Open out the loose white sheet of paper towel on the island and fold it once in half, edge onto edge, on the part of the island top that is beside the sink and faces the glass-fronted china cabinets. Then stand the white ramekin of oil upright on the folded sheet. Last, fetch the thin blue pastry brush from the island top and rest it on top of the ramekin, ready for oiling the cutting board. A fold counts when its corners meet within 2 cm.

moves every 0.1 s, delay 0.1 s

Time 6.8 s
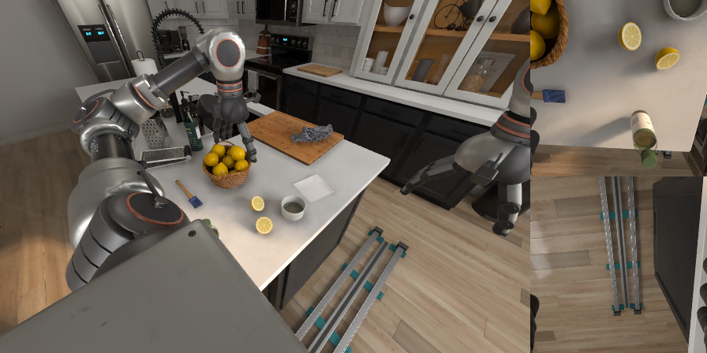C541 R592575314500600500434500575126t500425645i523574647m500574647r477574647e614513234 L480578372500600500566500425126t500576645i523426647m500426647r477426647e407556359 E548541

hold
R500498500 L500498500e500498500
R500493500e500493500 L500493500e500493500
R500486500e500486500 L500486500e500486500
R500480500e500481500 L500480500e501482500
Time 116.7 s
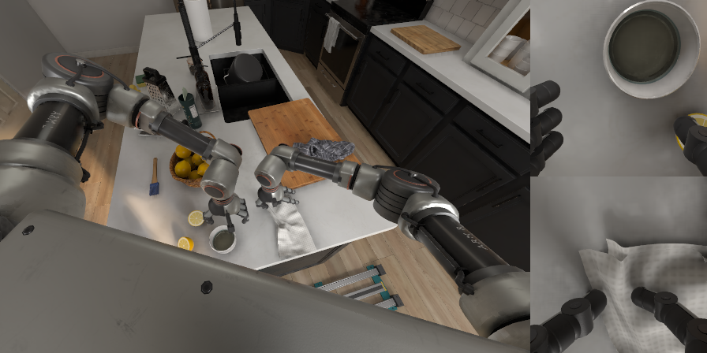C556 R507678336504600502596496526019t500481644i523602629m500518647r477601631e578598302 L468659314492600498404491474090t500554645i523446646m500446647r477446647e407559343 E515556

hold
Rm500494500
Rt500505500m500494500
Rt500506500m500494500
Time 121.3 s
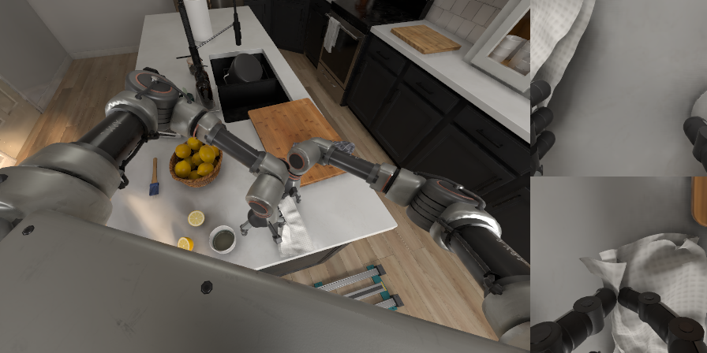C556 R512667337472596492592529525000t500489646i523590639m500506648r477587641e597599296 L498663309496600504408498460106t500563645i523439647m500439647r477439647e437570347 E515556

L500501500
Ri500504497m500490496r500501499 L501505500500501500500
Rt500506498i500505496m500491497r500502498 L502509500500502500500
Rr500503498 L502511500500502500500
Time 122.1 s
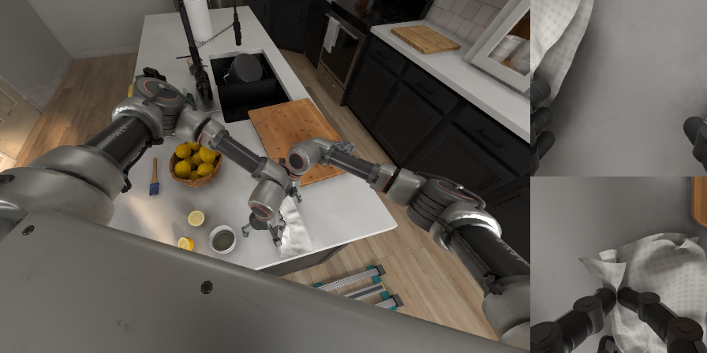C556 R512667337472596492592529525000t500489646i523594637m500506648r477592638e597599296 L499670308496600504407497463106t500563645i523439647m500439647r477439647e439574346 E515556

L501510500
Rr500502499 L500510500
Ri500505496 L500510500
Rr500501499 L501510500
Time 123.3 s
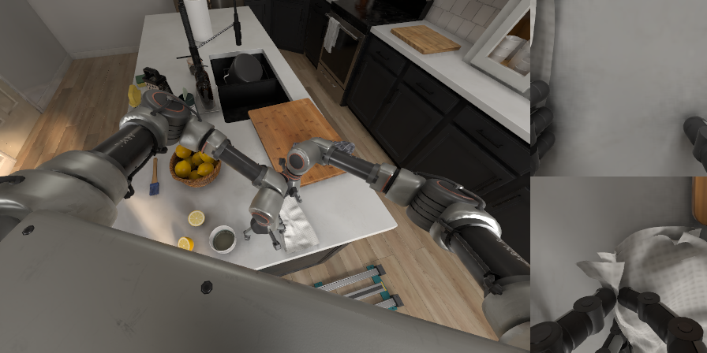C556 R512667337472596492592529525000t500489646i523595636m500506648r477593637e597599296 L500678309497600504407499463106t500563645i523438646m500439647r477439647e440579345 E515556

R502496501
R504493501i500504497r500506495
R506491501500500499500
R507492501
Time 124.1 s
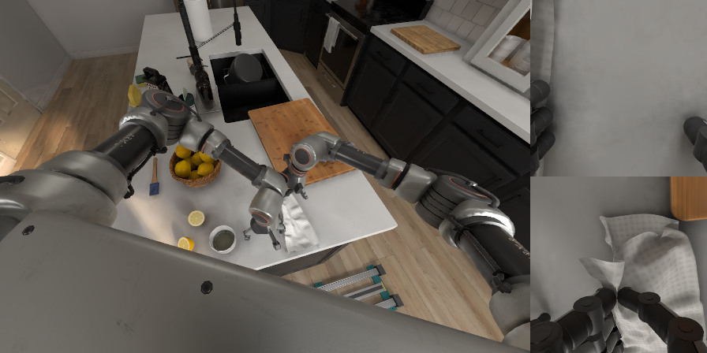C556 R517661338474596493593527525000t500489646i523596635m500507648r477595636e601596296 L500678309497600504407499463106t500563645i523439647m500439647r477439647e440579345 E515556

R508494501r500505496
R508495501
Li500501501
R502499501
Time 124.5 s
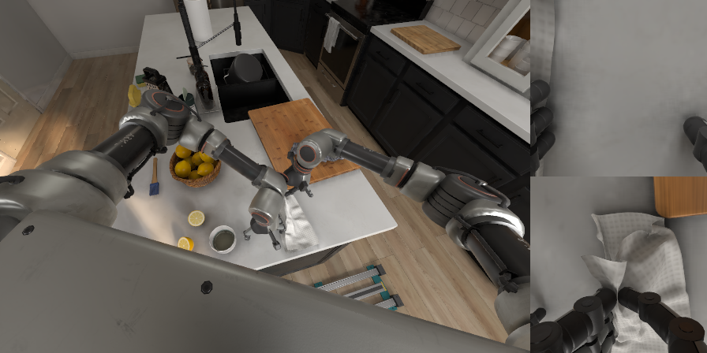C556 R520659338474596493593527526000t500489646i523595635m500507648r477598633e603595295 L500678309497600504407499463106t500563645i523439647m500439647r477439647e440579345 E515556

Ri500504496
L500503501
hold
R502500500m500493497
R507498501500500499500i500504497m500492497 Li500502500
R512496503t500505498r500499501
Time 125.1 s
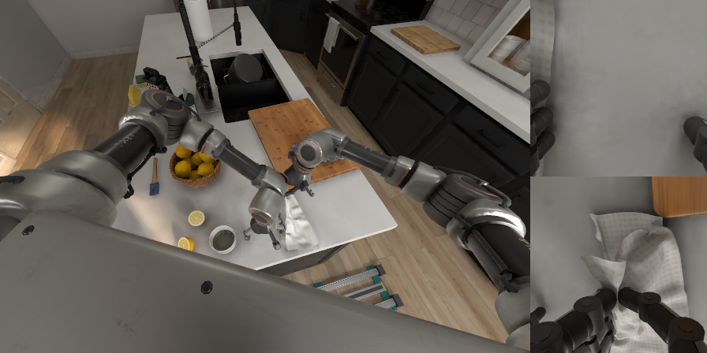C556 R521659338474596493593527526000t500489646i523595635m500507648r477600632e604594295 L500678309498600504407499464106t500563645i523439647m500439647r477439647e440579345 E515556

R514495503500500499500
R516495503501500498500i500501499
R518496503
R518497503
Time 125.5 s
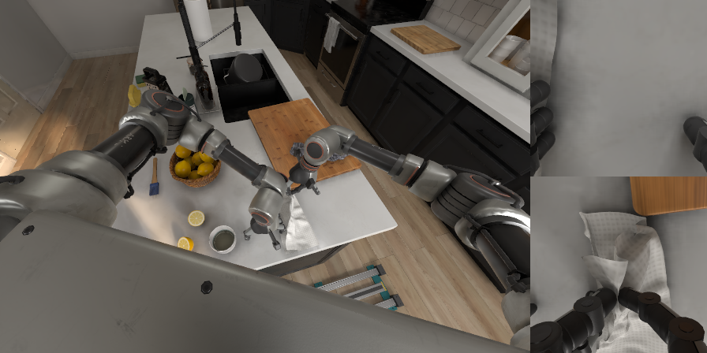C556 R527656339477597494594524526000t500489646i523598633m500507648r477599633e608592294 L500678309497600504407499464106t500563645i523439646m500439647r477439647e440579345 E515556

R520498504i500499501
R521500505i500498501
R522502505i500499501 Li500502501
R521503505
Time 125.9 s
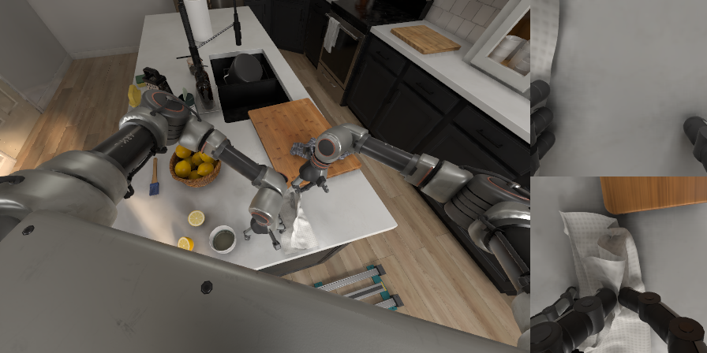C556 R535656341477597494594524526000t500489646i523597634m500507648r477599633e612591292 L500678309497600504407499464106t500563645i523439646m500439647r477439647e440579345 E515556

R521505505i500499501
R520506505499500501500i500501499
R519506505 Li500502502
R515506504
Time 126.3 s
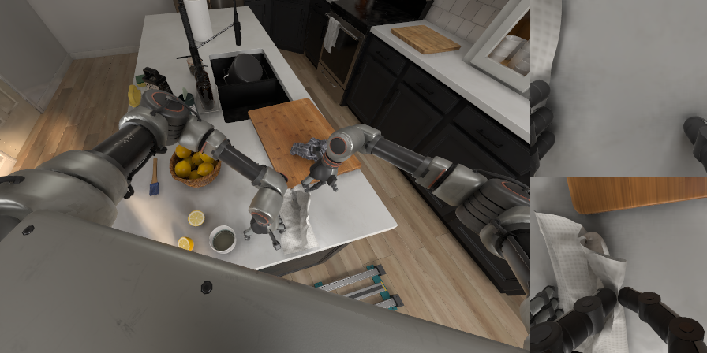C556 R544658343476597493593525526000t500489646i523597634m500507648r477599633e617591289 L500678309497600504407499464106t500563645i523439646m500439647r477439647e440579345 E515556

R508504502i500499500
R503501501i500498501
Ri500497502
hold
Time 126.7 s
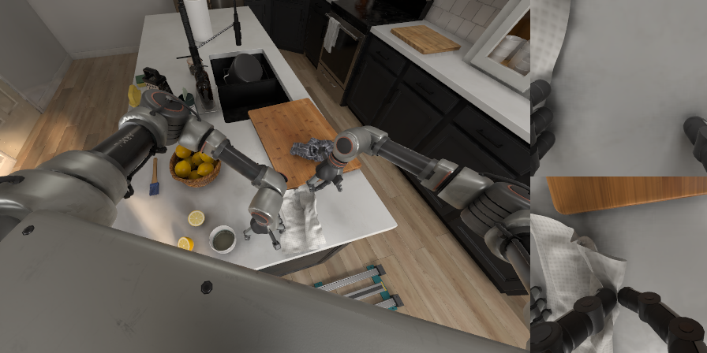C556 R548659344476597493593525526000t500489646i523596634m500507648r477599633e618591288 L500678309498600504407499464106t500563645i523439647m500439647r477439647e440579345 E515556

Ri500499501 Li500502500
hold
hold
hold
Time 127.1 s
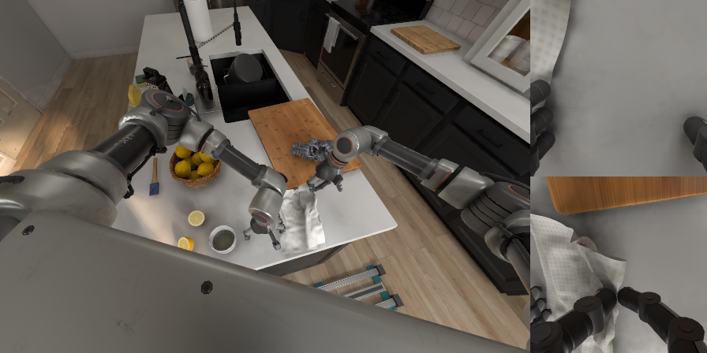C556 R548659344476597493593525525000t500489646i523595635m500507648r477599633e618591288 L500678309497600504407499464106t500563645i523439647m500439647r477439647e440579345 E515556

R505504502
R510508503
R514511503501500499500
R515512504 Li500502501
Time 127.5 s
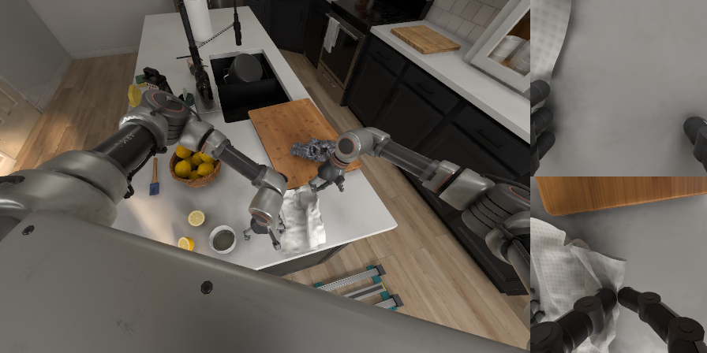C556 R552662344477597494594524526000t500489646i523595635m500507648r477599633e619592287 L500678309497600504407499464106t500563645i523439646m500439647r477439647e440579345 E515556

R514513504501500499500
R512514504501501498500
R510514503501500496500
R508513502501500495500
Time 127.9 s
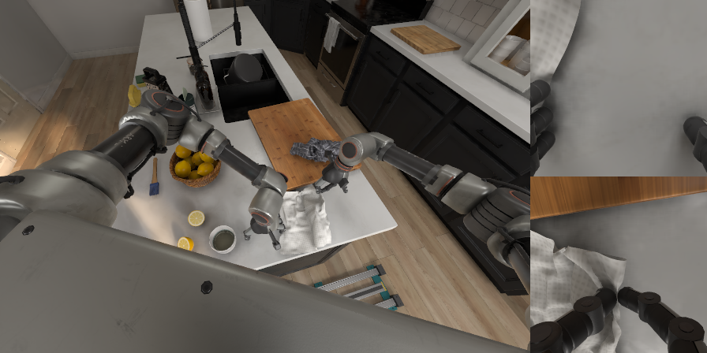C556 R557668346480598495594521526000t500489646i523595635m500507648r477599633e619593286 L500678309497600504407499464106t500563645i523439646m500439647r477439647e440579345 E515556

R507513501501500495500
R506514501502500495500
R505514502502500495500
R504512502501500496500
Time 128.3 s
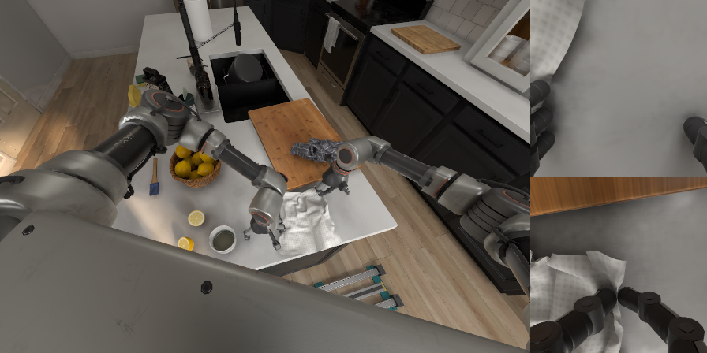C556 R560673346486599497595514526000t500489646i523595635m500507648r477599633e619593286 L500678309497600504407499464106t500563645i523439647m500439647r477439647e440579345 E515556

R503507501
R501502500500500499500
hold
hold
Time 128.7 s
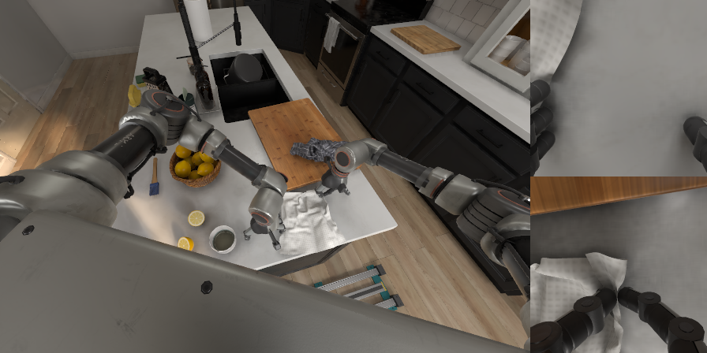C556 R561675346489599497596511526000t500489646i523595635m500507648r477599633e617594287 L500678309497600504407499464106t500563645i523439647m500439647r477439647e440579345 E515556

hold
L500495501
L501488502
L503485507499503502500i500501500
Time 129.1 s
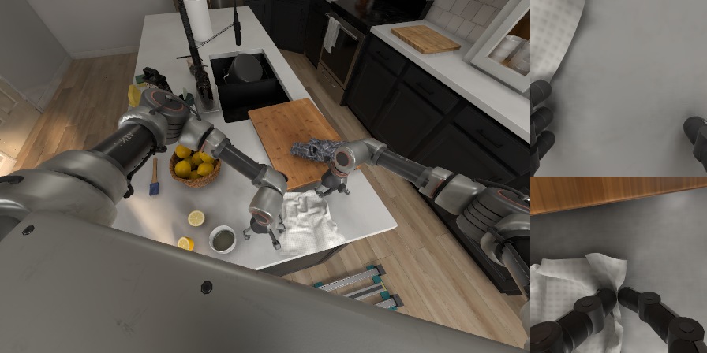C556 R561675346489599497596511526000t500489646i523595635m500507648r477599633e617594286 L500677309497600504407498464106t500563645i523440647m500439647r477439647e440579345 E515556

L504486514499506502500i500499499
L506491523499509501500
L508498530498511501500
L508501534497513501500i500499500
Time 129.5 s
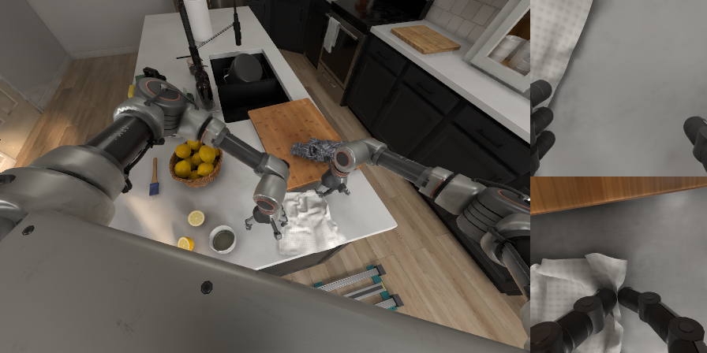C556 R561675346489599497596511526000t500489646i523595635m500507648r477599633e617594287 L502672316495600503404496474106t500563645i523440646m500439647r477439647e440573347 E515556

L508502533497513500500
L506504526498510500500
L504506518499507500500
R500500500 L502509510500504500500
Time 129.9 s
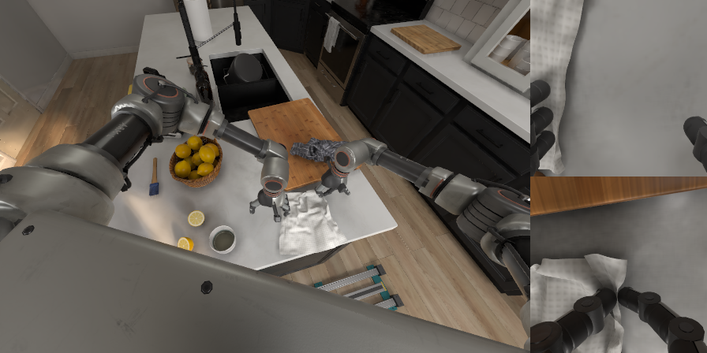C556 R561675346489599497596511526000t500489646i523595635m500507648r477599633e617594286 L505673329494600499401494490106t500563645i523439646m500439647r477439647e439572347 E515556

L501512504
L500513501
L500511500
L500507500
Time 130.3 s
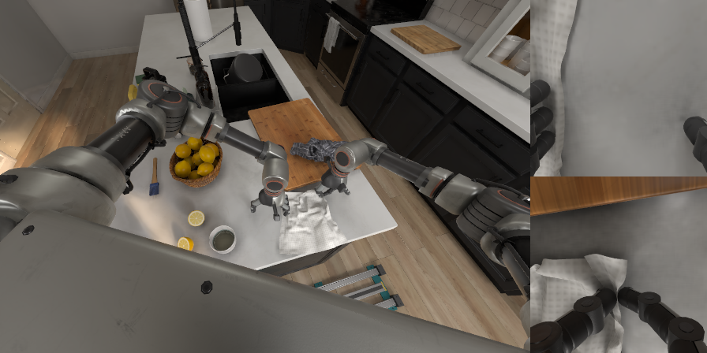C556 R561675347489599497596511526000t500489646i523595635m500507648r477599633e617594286 L506678331495600500400495493106t500563645i523439646m500440647r477439647e440574346 E515556

R501501500
R505501500
R509502500500500499500
R511502500 Lm500499500
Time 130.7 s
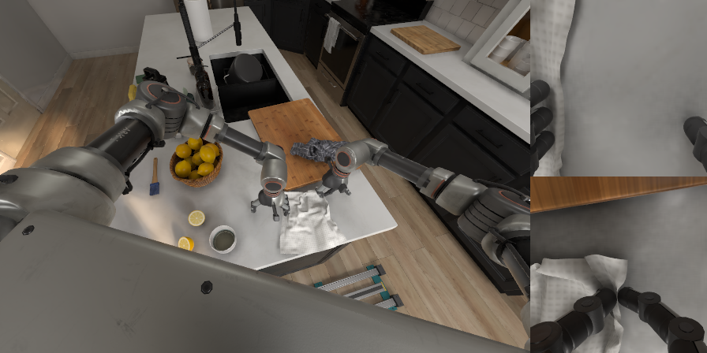C556 R563675346490599497596511526000t500489646i523595635m500507648r477599633e619594286 L506678331497600500400497493106t500563645i523439646m500439646r477439647e440575346 E515556

R510502500500500499500
R510501500
R511501500501500499500
R511502499
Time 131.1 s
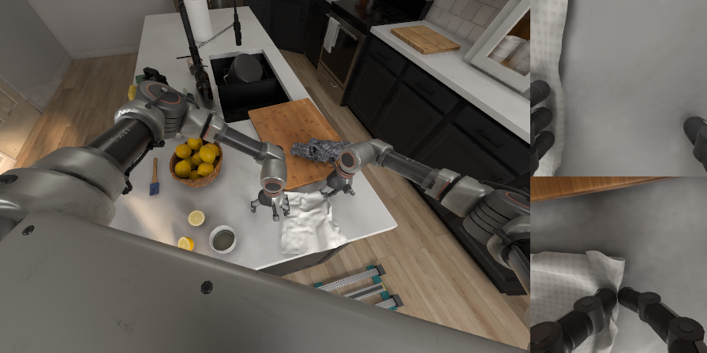C556 R566676346491600498596510526000t500489646i523595635m500507648r477599633e620593285 L506678331497600500400497493106t500563645i523439646m500439646r477439647e439575347 E515556

R509502499500500499500 Lm500499501
R506501500
Li500501501m500500501
Li500501501
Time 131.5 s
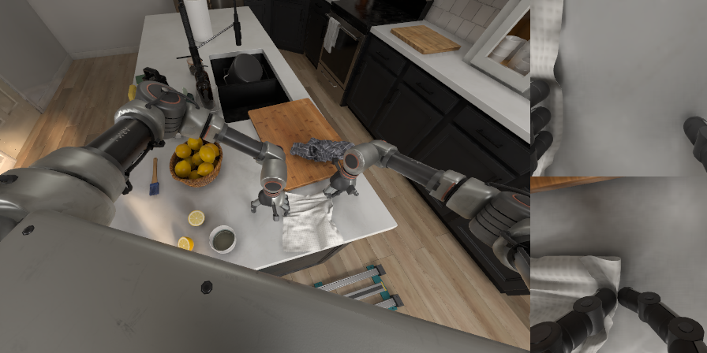C556 R569676346492600498596508526000t500489646i523595635m500507648r477599633e622593284 L506678331497600500400497493108t500563645i523438646m500437647r477438646e439575347 E515556

Lm500502500r500502500
hold
Li500502501
Lm500503501
Lr500502501
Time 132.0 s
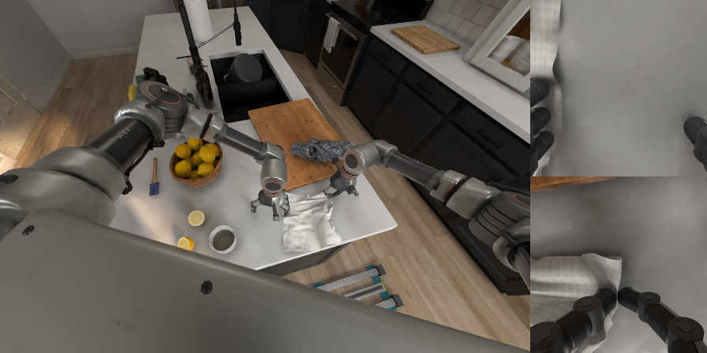C556 R569676346492600498596508526000t500489646i523595635m500507648r477599633e622593284 L506678331497600500400497493107t500563645i523438647m500438646r477439646e439575346 E515556

Li500502501
R500500501
R497495500500500501500 Lm500503501
R493488500499500501500
R490483499499500502500 Lm500504500
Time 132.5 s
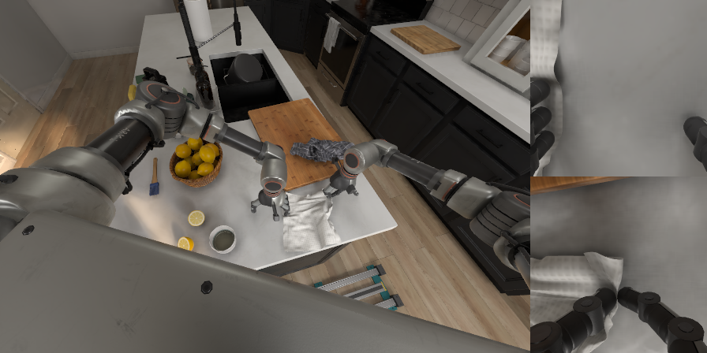C556 R568674345491600498596509526000t500489646i523595635m500506648r477599633e622592284 L506678331497600500400497493107t500563645i523439647m500438647r477439647e439575347 E515556

R488482499499500502500
R487482499499500502500
R484483498 Li500502500
R483484497 L496504497500498503500
